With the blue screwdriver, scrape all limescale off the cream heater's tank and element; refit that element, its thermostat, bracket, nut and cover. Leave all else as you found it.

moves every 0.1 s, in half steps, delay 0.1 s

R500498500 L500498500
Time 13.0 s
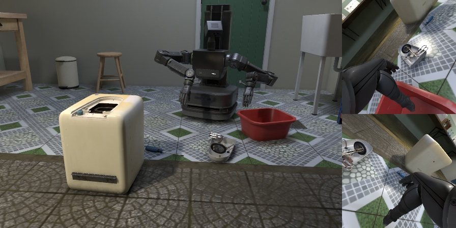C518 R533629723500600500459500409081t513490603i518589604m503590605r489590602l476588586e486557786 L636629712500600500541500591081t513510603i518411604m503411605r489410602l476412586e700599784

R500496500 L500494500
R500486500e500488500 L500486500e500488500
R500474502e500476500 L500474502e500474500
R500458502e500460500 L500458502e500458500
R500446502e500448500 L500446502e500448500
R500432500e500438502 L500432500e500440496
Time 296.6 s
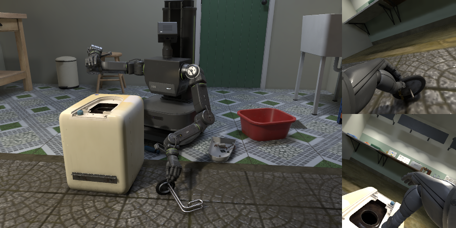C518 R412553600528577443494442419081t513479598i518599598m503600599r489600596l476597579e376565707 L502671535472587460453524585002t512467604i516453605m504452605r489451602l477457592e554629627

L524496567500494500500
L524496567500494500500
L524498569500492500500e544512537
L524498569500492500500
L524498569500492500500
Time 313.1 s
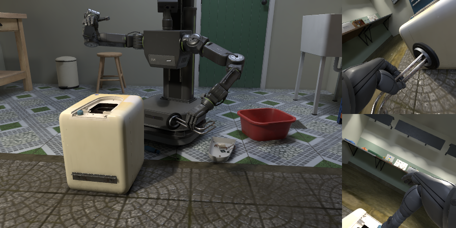C518 R412505600528577443494442419081t513479598i518599598m503600599r489600596l476597579e376518707 L527609547475597502580519557001t514469604i518455605m504456604r490459602l478453591e591546619

R500450504e500454498 L500446500e500452500
R500452502e500456498 L500450500e498456500
R500452502e500454498 L500450502500500500500e498454500
R500450502e500452498 L500448502e498452500
R500448502e500448498 L500444502e498450500
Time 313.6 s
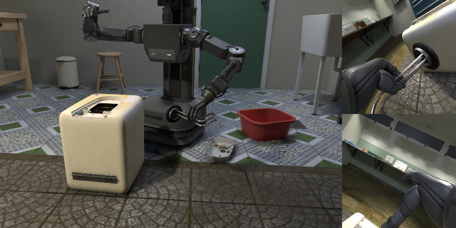C518 R412496600528577443494442419081t513479598i518599598m503600599r489600596l476597579e376509707 L527599547476597502580519557001t514469604i518455605m504456604r490459602l478453591e591537619

R500446502e500448500 L500442502e498448500
R500448502e500446500 L500444502e498448500
R500452502e500450502 L500450502e496450500
R500462502e500456502 L500460502e494458499
R500472502e500468502 L500470500e494470499
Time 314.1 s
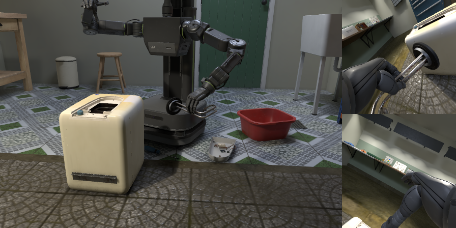C518 R412486600528577443494442419081t513479598i518599598m503600599r489600596l476597579e376499707 L527590547476597501580519557001t514469604i518455605m504456604r490459602l478453591e591527619

hold
L500488502
Li498522488m500507497l502504498
hold
hold
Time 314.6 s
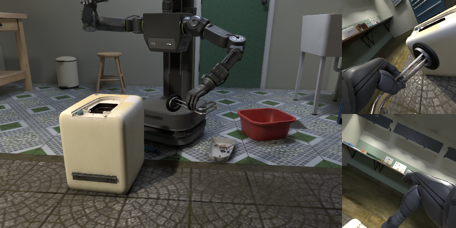C518 R412483600528577443494442419081t513479598i518599598m503600599r489600596l476597579e376495707 L527586547476597502580519557001t514469604i518455605m504456604r490459602l478453591e591523619

R504500500502500498500 L500488502500498502500
R521510488511502491500 L491458507493492511500
R543520475520502482500 L480424514486484520500
R563530463529504475500 L473396521480478530500
R571534458533504472500 L469386525478476534500
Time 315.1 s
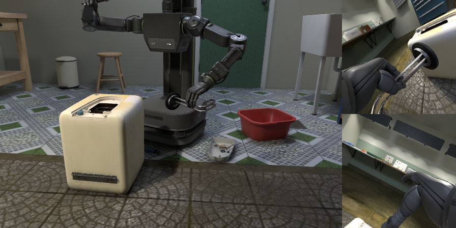C518 R414484599531579446492446416081t513479598i518599598m503600599r489600596l476597579e376495705 L526582548472596498577524559001t514469604i517455605m504456604r490460602l478454591e593521621

R574536456534506470500 L467384526478474536500
R574536456534506470500 L465386526476474535500
R569536458531504471500 L465396524478476534500e526440515
R565532461529504473500 L467406522480478532500e517450508
R561532463529504475500 L471414523480478530500e513462508
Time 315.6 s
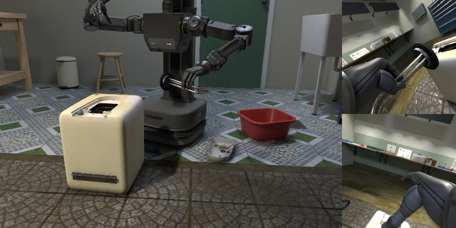C518 R429491590545581463481469407081t513479598i518599598m503600599r489600596l476597579e382494690 L519561551454586477559549565001t514469604i517455605m504456604r490460602l478453591e602510626

R563534461531504473500 L471418523480476530500e511476509
R569536460533504472500 L469420525478474532500
R574538456534504470500 L465424526478474534500
R574538456534506470500e556502432 L463430526478474536500
R574540456534506470500e560502432 L463436526476474535500
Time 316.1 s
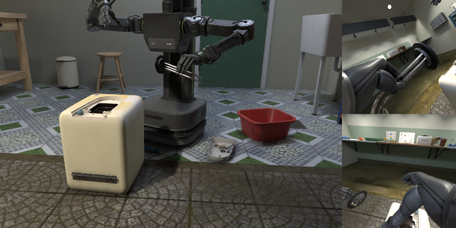C518 R442498583559578480475494403081t513479598i518599598m503600599r489600596l476597579e390494678 L513545555444571457536568564001t513469604i517455604m504456604r490459602l478453591e604504628

R576540456534506470500 L463444524476474535500
R576540456536506470500 L463452526476474535500
R567536459531504471500 L463462524476474535500
R545524473 L461470526476474537500
L461480524476474537500
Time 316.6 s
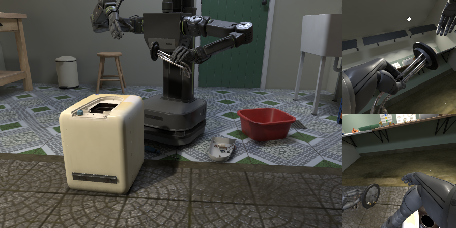C518 R457506574574567495473522406081t513479598i518599598m503600599r489600596l476597579e403496666 L506534558439549437508582556001t513469604i517455604m504456604r490459602l478453591e601508625

L459488525474474537500
R502498502500502498500 L461496526474472535500t502461475i498520489r500502499l501504498
R502498502 L459504525476472535500e425594471
L457510525476474535500e421618491
R500498502500500500500 L457516525476474535500t503461475i498518490m499506497r501503499e417648521
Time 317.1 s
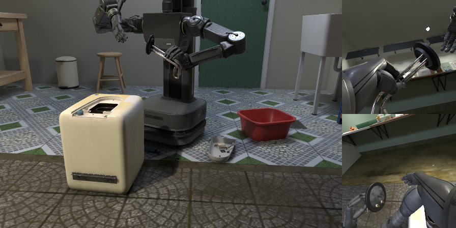C518 R460508572577564497474527408081t513479598i518599598m503600599r489600596l476597579e406497663 L498532562443522421479589540000t513469604i518456604m504456604r489458602l477452591e589521618

L459522523476474535500e412664546
L465528522476472535500e404664567
L465532520476470535500m501505498e392652580
L465536520478470536500e379636589
L467536520480474532500e384610583
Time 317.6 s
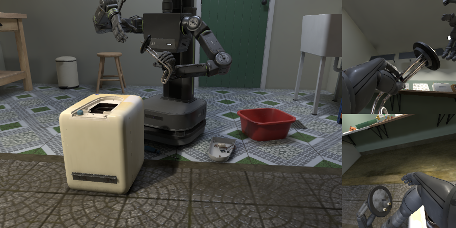C518 R460508572577564497474528408081t513479598i518599598m503600599r489600596l476597579e406497663 L491535566456496410453586520000t512469604i517456604m503456604r490458602l477451591e572550625

L476526515e414570561
L487514511
L495504506497496506500
L498498504
hold
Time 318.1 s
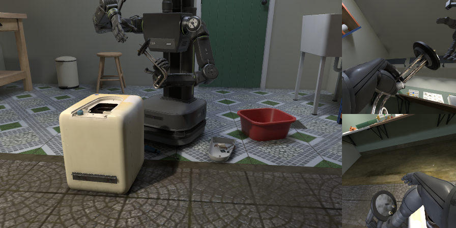C518 R460508572577564497474528408081t513479598i518599598m503600599r489600596l476597579e406497663 L487540568468483407440580506000t512469604i517456604m504456604r490458602l477451591e557564636

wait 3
R500498504
Lt504462475i499518491l503505498
hold
L500498504
hold
hold
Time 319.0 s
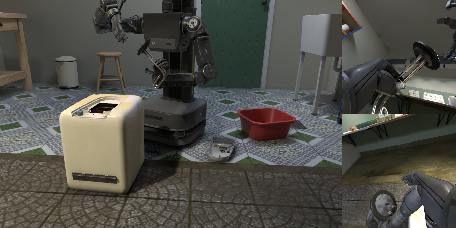C518 R460508573577564497474528408081t513479598i518599598m503600599r489600596l476597579e406497663 L487540568468483407440580506000t513469604i517456604m504456604r490458602l477451591e557564636

hold
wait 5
R526526505500508496500t500501500i500498501m500499501l500499501
R549554508501514492500t500504502i500499501m500499500r500496503l500497503
R563570509501518490500t500509504i500495503m500497501
R562564507501514490500t500501501i500498502m500498502r500499501l500498501
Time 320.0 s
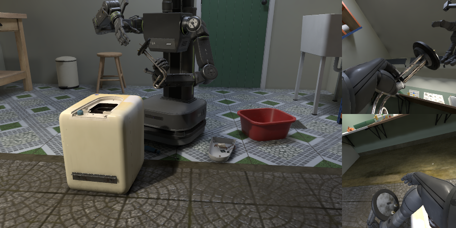C518 R464512573578562494470528409081t513481599i518598599m503599600r489599597l476595581e405498663 L487540568468483407440580506000t513469604i517456604m504456604r490458602l477451591e557564636

R552550506501510494500t500505502i500496502m500498501r500498501l500499500
R542536503t500516503i500490503m500495501
R528520501t500500499i500499500m500499500
Rt500505501i500495501m500497501
Rt500504501i500494502m500498501r500493503l500494505
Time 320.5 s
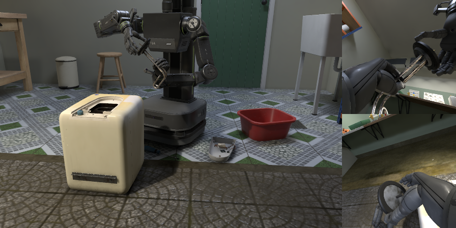C518 R473521573580560490466530411081t513491602i517591602m503595601r489596599l476593581e407504662 L487540568468483407440580506000t513469604i517456604m504456604r490458602l477451591e557564636

Rt500508503i500495502m500496502r501500500l500500501 Lt505462476r500504498l503504498
R500500502t500492497i500506498m500502500r500501499
Rt500488496
Rt500488495r500502499
Rt500495499m500501500 Lm500505498l502503499
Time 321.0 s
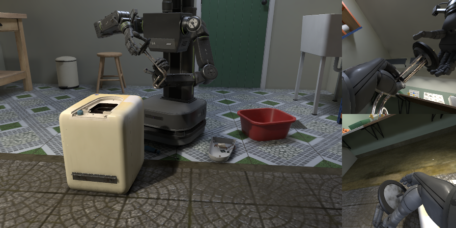C518 R473521573580560490466530411081t512485600i517593601m503595602r489596599l476593582e407504662 L487540568468483407440580506000t513469604i517455604m504456604r489459602l478451591e557564636

Rt500505503i500496503m500495503r500496503l501492505
Rt500510505i500490504m500489503r500490504l501488507
Rt500512504i500488504m500488503r500488503l501488507
Rt500512502i500488502m500489501r500488501
Rt500509501i500493501r500489500l500498501
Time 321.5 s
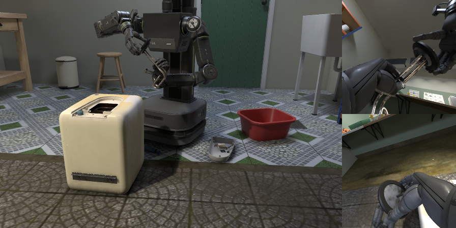C518 R473521573580560490466530411081t513492604i517585605m503585605r490586602l477582589e407504662 L487540568468483407440580506000t513469604i517455604m504456604r489458602l477451591e557564636

Rt500496499i500498501m500499500r500494500l500498501
Rt500510503i500492502m500496501
Rt501526503i500484502m500493501r500496501
Rt501538501i500480501m500490500r500496501 L500496500
hold
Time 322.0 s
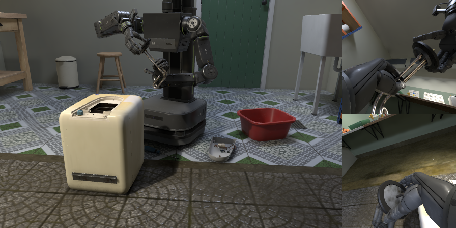C518 R473521573580560490466530411077t513493604i518582606m503583605r489579602l477579590e407504662 L487540568468483407440579506000t513469604i517455604m504456604r489458602l477451591e557564636

Rt501540500i499476499m500486499l500497501
hold
hold
Ri499477500
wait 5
Rt500540500m501488499r501497500
hold
L500498502498500500500t502477490i500511496m500502500r501503499l501502499
Lt500498499i500501500m500501500r500501500l500501500
Lt500501500i500499500m500499500r500499500l500499500
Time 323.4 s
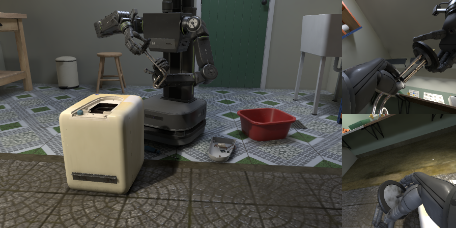C518 R473521573580560490466530411076t512493604i518581605m503582605r490579602l477576591e407504662 L487540568468482407440580506001t513469604i517455604m504456604r489458602l477451591e557564636

R500498502 Lt500501500i499499500m500498500r500498500l500498500
Lt500500499i499498500m500497500r500496500l500497500
Lt500501499i500497500m500497500r500496500l500496500
Lt500506499i500491500m500491500r500490500l500491501
Lt500512500i500486501m500485501r500486500l501487501
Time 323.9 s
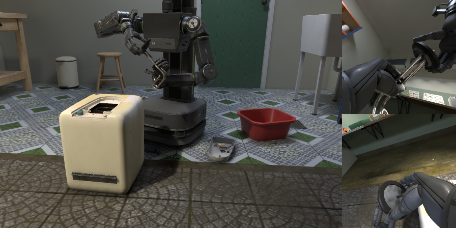C518 R473521573580560490466530411076t511493604i518581605m503582605r490580602l477576591e407504662 L487540568468482407440580505008t513473604i517453605m504454604r489456602l477448591e557564636

Lt500519500i500482501m500482501r500483500l499482501
Rt504540501m500487500r500496500 Lt500515500m500485500r501488500l501488500
Lt500507500i501492500m500491500r500488500l500494499
hold
Lt500498501r500495500
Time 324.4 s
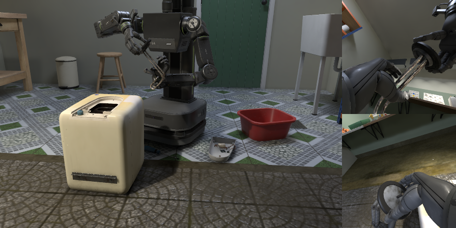C518 R473521573579560490466530411076t512493604i518581605m503582605r489580602l477576591e407504662 L487540568468482407440580505046t513491604i517433606m503433605r490436602l477430592e557564636

hold
Ri499477500m501487500r501495500 L501498506
L506500517e506508515
L510504533e511516529
Re498494500 L516508550e517522548
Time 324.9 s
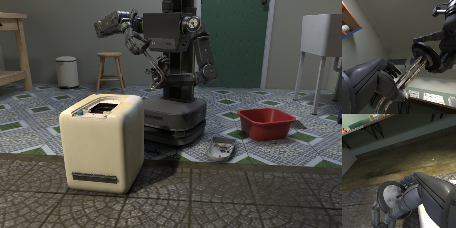C518 R473521573579560490466530411076t513493604i517581605m503582605r489579602l477576591e407504662 L487540569468482407440580505045t513489605i518432606m503432605r490432602l477430591e557565636

L522510567500500500500e520528567
L527512582e524530587
L527512580e522528587
Rt501539501r501495501 L520508557e515518564
hold
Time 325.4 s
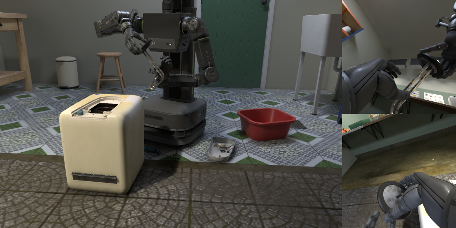C518 R473521573579560490466530411076t513493604i517581605m503582605r489579602l477576591e407503662 L491542581468483407440580506045t513489605i518432606m503432605r490431602l477430591e561570649

hold
hold
hold
hold
hold
